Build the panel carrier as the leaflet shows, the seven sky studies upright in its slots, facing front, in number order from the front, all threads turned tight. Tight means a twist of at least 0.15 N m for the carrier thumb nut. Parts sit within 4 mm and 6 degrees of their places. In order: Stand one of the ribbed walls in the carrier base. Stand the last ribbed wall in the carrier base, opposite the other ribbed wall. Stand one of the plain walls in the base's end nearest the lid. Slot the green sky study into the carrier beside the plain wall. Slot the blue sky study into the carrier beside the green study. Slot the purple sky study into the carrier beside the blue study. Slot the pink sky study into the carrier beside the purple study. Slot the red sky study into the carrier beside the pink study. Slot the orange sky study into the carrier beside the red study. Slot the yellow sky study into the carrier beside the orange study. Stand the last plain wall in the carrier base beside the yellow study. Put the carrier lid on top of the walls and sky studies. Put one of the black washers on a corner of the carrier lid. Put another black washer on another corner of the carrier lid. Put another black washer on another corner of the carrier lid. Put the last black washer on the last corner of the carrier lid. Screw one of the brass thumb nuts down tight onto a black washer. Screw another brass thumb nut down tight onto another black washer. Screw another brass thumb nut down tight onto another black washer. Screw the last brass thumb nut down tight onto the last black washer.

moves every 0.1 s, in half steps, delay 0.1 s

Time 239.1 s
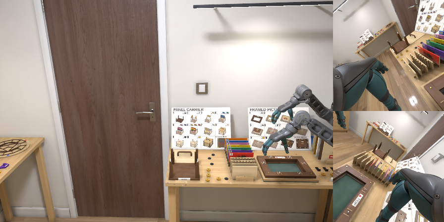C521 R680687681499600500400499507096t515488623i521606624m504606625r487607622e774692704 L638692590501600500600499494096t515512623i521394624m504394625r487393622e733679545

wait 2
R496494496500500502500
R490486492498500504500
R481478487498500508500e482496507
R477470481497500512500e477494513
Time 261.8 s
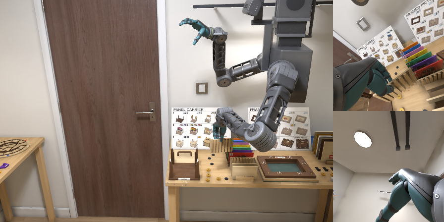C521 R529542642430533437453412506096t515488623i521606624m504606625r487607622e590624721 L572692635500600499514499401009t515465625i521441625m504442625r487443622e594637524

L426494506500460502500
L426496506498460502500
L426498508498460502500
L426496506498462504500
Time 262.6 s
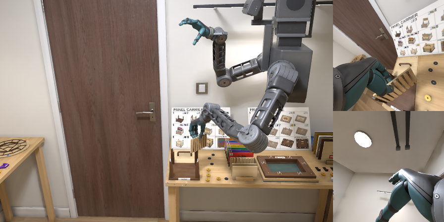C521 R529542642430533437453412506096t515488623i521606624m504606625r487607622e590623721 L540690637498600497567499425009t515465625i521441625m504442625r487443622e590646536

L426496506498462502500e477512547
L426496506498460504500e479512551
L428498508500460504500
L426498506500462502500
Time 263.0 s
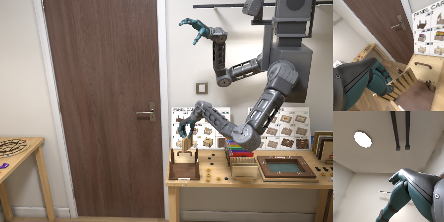C521 R529542642430533437453412506096t515488623i521606624m504606625r487607622e590623721 L524689639498600495585499448009t515465625i521441625m504442625r487443622e586649546

L426498506498462502500
L428496506498462502500
L442504507498468502500
L456512505500476502500
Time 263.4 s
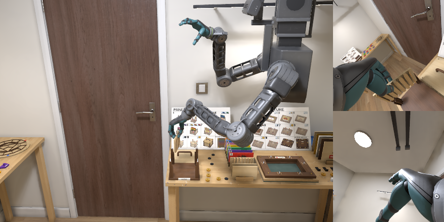C521 R529542642430533437453412506096t515488623i521606624m504606625r487607622e590623721 L507689640499600494597500477009t515465625i521441625m504442625r487443622e580650562

L476514501500486502500
L492508500
L500504500
L500504500
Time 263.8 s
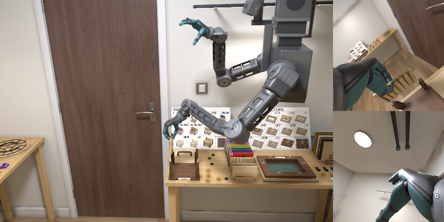C521 R529542642430533437453412506096t515488623i521606624m504606625r487607622e590623721 L503691641498600494599501485009t515465625i521441625m504442625r487443622e579650565

hold
hold
hold
L498506500502500502500
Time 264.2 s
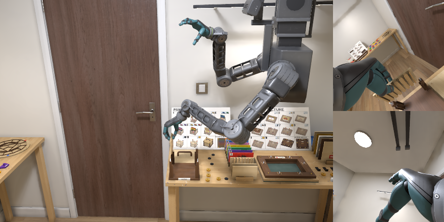C521 R529542642430533437453412506096t515488623i521606624m504606625r487607622e590623721 L503692641498600494599501485009t515465625i521441625m504442625r487443622e579650565

L498512500504498502500t499496499r501501500
L498522498
L498526500
L500526500
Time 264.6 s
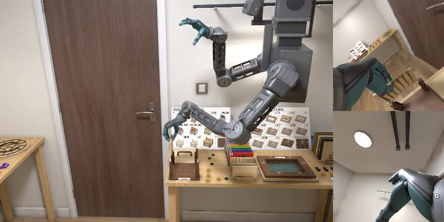C521 R529542642430533437453412506096t515488623i521606624m504606625r487607622e590623721 L502695640497600495599502486009t515465625i521441625m504442625r488443622e580651565

L500522500
L500518500
L500512502
L500508504
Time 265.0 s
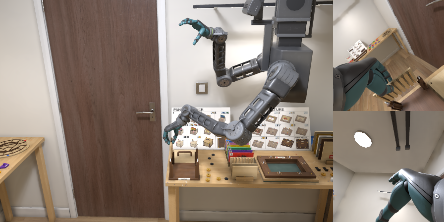C521 R529542642430533437453412506096t515488623i521606624m504606625r487607622e590623721 L502699641497600496599502486009t515465625i521441625m504442625r488443622e581652565

L500506504502500500500
L500506500506500500500
L500510492508500500500
L499518490508500502500
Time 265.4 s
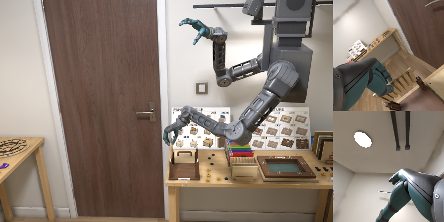C521 R529542642430533437453412506096t515488623i521606624m504606625r487607622e590623721 L502701641497600497599502486009t515465625i521441625m504442625r488443622e582653565

L500524492506500502500e505504486
L502520494
L500508498
hold
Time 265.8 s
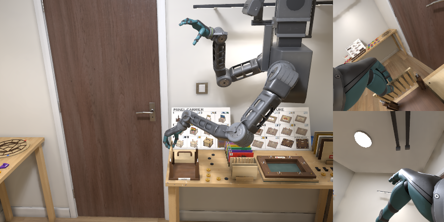C521 R529542642430533437453412506096t515488623i521606624m504606625r487607622e590624721 L502705639497600501599503486009t515465625i521441625m504442625r488443622e583653563

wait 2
L500500500
L502502502
L502504502500500498500
L500508502
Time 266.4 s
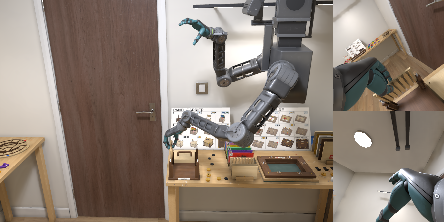C521 R529542642430533437453412506096t515488623i521606624m504606625r487607622e590624721 L503706640497600501599503486009t515465625i521441625m504442625r488443622e583653563

L498508500
L500510500
hold
L500504500
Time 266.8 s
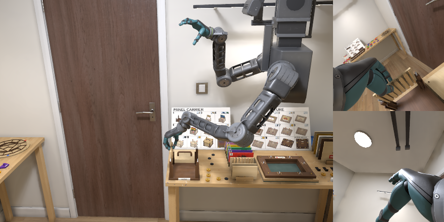C521 R529542642430533437453412506096t515488623i521606624m504606625r487607622e590624721 L503708640498600501599502486009t515465625i521441625m504442625r488443622e584654564

L500500500
hold
hold
L498524498
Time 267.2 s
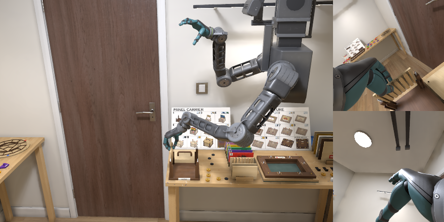C521 R529542642430533437453412506096t515488623i521606624m504606625r487607622e590624721 L503708640498600501599502486009t515465625i521441625m504442625r488443622e584654564

L498548498502500500500
L500558500
L500552500
L500548500
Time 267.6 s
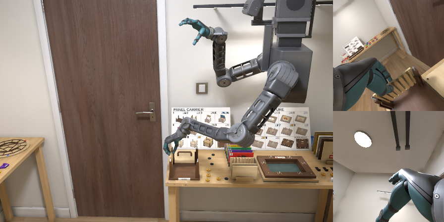C521 R529542642430533437453412506096t515488623i521606624m504606625r487607622e590624721 L502717640498600502599502486009t515465625i521441625m504442625r488443622e585655565

L500544500
L500538500
L500530500
L500518500
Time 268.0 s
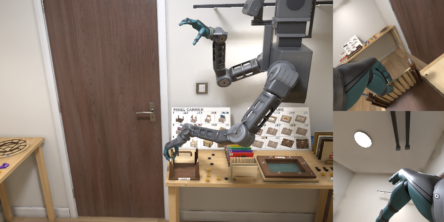C521 R529542642430533437453412506096t515488623i521606624m504606625r487607622e590624721 L502726640498600502599502486009t515465625i521441625m504442625r488443622e586656569

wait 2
Lt499497499
Lt500499500i500501500
Lt500501500i500499500m500499500r500499500
Lt500503500i500497500m500496500r500496500
Lt500504500i500495500m500495500r500495500
Li500496500
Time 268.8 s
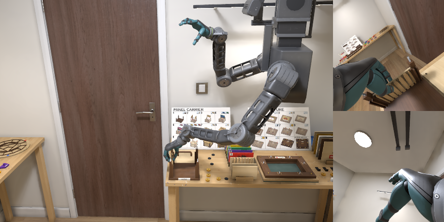C521 R529542642430533437453412506096t515488623i521606624m504606625r487607622e590624721 L502728640498600502599502486011t515466625i521440625m504441625r488442622e587657569

Li500499500r500496500
hold
hold
L500498500
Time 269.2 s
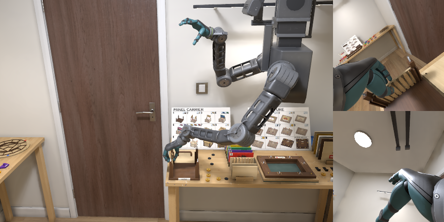C521 R529542642430533437453412506096t515488623i521606624m504606625r487607622e590624721 L502728640498600502599502486018t515469625i521437625m504437625r488436622e587657569

L502492500
L508466500500502500500e497494480
L518440499500506500500i500499500e498492462
L548434499502514502500e513496443
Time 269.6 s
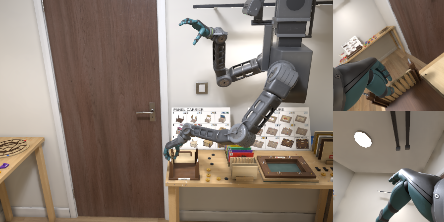C521 R529542642430533437453412506096t515488623i521606624m504606625r487607622e590624721 L504723640498600502599503485018t515469625i521437625m504437625r488436622e586656568

L582448501502524502500
L600460500502532502500
L600470500502534504500
L594482501504536504500
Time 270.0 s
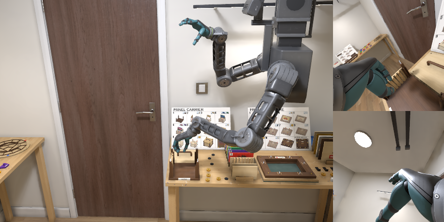C521 R529542642430533437453412506096t515488623i521606624m504606625r487607622e590624721 L520712640496600505594505468018t515469625i521436625m504437625r488436622e591656554

L588494501506538504500
L582502499508538506500e520478439
L580504499508538506500
L580504499506538506500
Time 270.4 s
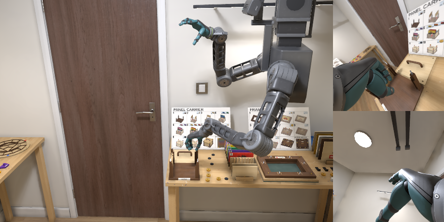C521 R529542642430533437453412506096t515488623i521606624m504606625r487607622e590623721 L539710640494599510582511444018t515469625i521436625m504437625r488436622e597653540

L578504499508538506500
L578506499508538504500
L578504499506538506500
L580504499506538506500
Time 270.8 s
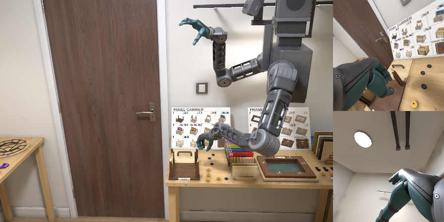C521 R529542642430533437453412506096t515488623i521606624m504606625r487607622e590624721 L557711640494598518560518422018t515469625i521436625m504437625r488436622e601647529

L580504499508536506500
L578504499508536506500
L578504499508538504500
L576504500506538506500
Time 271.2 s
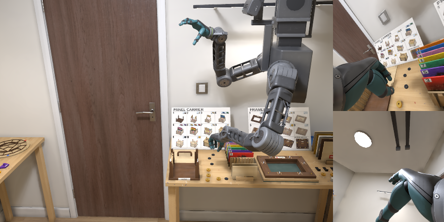C521 R529542642430533437453412506096t515488623i521606624m504606625r487607622e590624721 L575712641495597526536525410018t515469625i521436625m504437625r488436622e601642523

L576504500506538506500
L580504501506538506500
L578504499506538506500
L582514499506536504500
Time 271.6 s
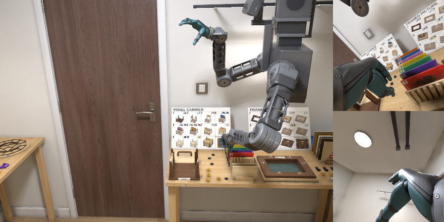C521 R529542642430533437453412506096t515488623i521606624m504606625r487607622e590624721 L591712641499595531509531405018t515469625i521436625m504437625r488436622e597637521

L582526499506530504500
L572540502504518502500
L554546501502508500500
L530532500
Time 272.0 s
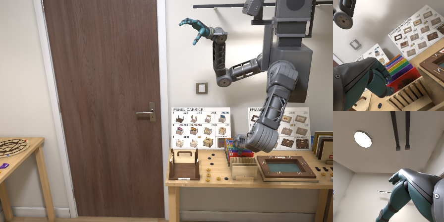C521 R529542642430533437453412506096t515488623i521606624m504606625r487607622e590623721 L606720641502594534494534406018t515469625i521436625m504437625r488436622e597640523

L508516500
hold
hold
hold
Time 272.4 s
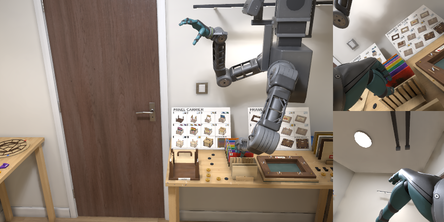C521 R529542642430533437453412506096t515488623i521606624m504606625r487607622e590623721 L607722641502594534494534406018t515469625i521436625m504437625r488436622e598641524

hold
L500514502490498501500
L500528502482498501500
L500532502
L498530500494500500500
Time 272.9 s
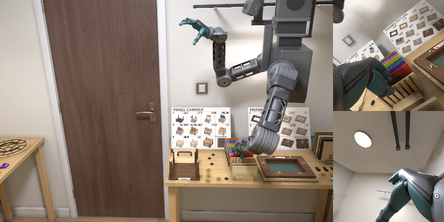C521 R529542642430533437453412506096t515488623i521606624m504606625r487607622e590624721 L608726641501596527495527404018t515469625i521436625m504437625r488436622e599643526

L500520498
hold
hold
Lt500494500i500505500m500505500r500506500
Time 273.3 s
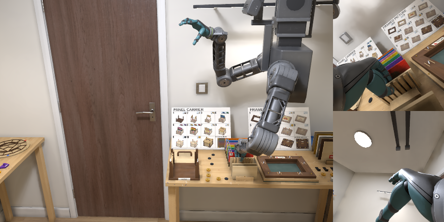C521 R529542642430533437453412506096t515488623i521606624m504606625r487607622e590623721 L607729640501597525495526403018t515469625i521436625m504437625r488436622e599644527

hold
Lt500494500i500505500m500505500r500506500
Lt500498500i500505500m500505500r500501499
Li500505500m500501500
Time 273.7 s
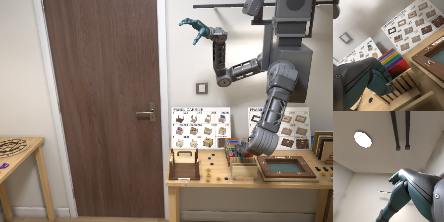C521 R529542642430533437453412506096t515488623i521606624m504606625r487607622e590623721 L607729641501597526495526403010t515466625i521441626m504441626r488441622e599644527

Lt501495498i500501499m500501499r500502499
Lt501492498i500501499m500501499r500501500
Lr500499500
Lr500501500
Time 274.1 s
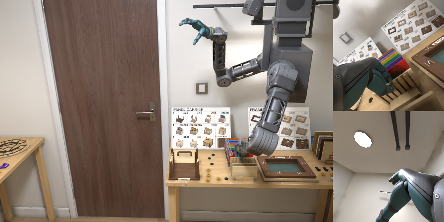C521 R529542642430533437453412506096t515488623i521606624m504606625r487607622e590624721 L607729640501597525495525403009t515465625i521442625m504442626r488441622e599644527

hold
hold
L498500506488500499500
L499498510476500499500
L499496512470500502500
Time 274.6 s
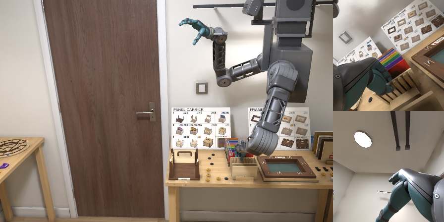C521 R529542642430533437453412506096t515488623i521606624m504606625r487607622e590623721 L607729641502597522495522403008t515465625i521442626m504441626r487441622e598645528

L500494506472500502500e480510527
L500486504480500501500
L498478502488500501500
L492468502492500500500
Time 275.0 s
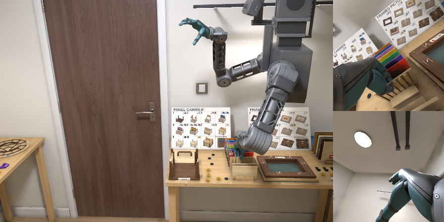C521 R529542642430533437453412506096t515488623i521606624m504606625r487607622e590624721 L607727642501600503494503400008t515464625i521442626m504442626r487441622e593646533

L482456503
L458442504
L440432503
L426428504
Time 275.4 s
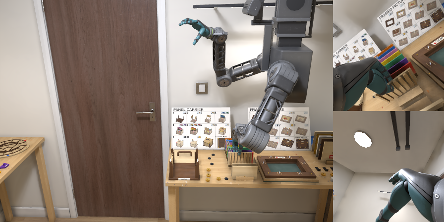C521 R529542642430533437453412506096t515488623i521606624m504606625r487607622e590624721 L601717642500600500494500400008t515464625i522441626m504442626r488442622e588641533

L422426503
L420428503500506500500t499495499i499503499
L418432501500516500500
L420442499500526500500
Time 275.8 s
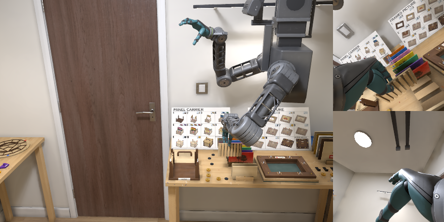C521 R529542642430533437453412506096t515488623i521606624m504606625r487607622e590624721 L585702643500600501491501400008t515464625i521441626m504442626r487442622e578630532

L426454496500534500500
L440468498500536500500
L452480499502538500500
L464490500502538500500
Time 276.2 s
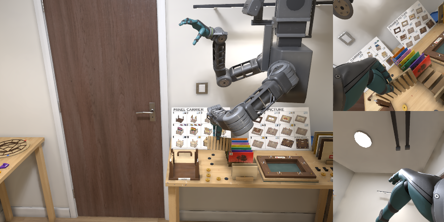C521 R529542642430533437453412506096t515488623i521606624m504606625r487607622e590624721 L571693642500600501471501404008t515464625i521441626m504442626r487442622e572623534

L470496500502538500500
L472498500500538500500
L472500500500540500500
L472500500500540500500
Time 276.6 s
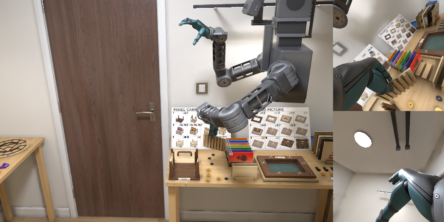C521 R529542642430533437453412506096t515488623i521606624m504606625r487607622e590624721 L564692642501600502445502416008t515464625i521441626m504442626r487442622e568622539

L472500498502538502500e480496535
L472500498502538502500
L472500498500538500500
L470498500500538500500
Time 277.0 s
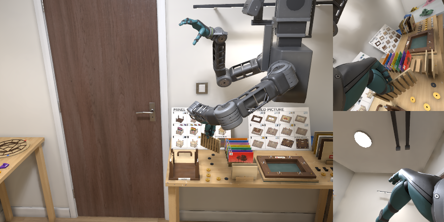C521 R529542642430533437453412506096t515488623i521606624m504606625r487607622e590624721 L557692642501600504421503438008t515464625i521441626m504442626r487442622e563622548

L470498500500538502500
L472500500500538502500
L472500500500538500500
L472500500500538500500
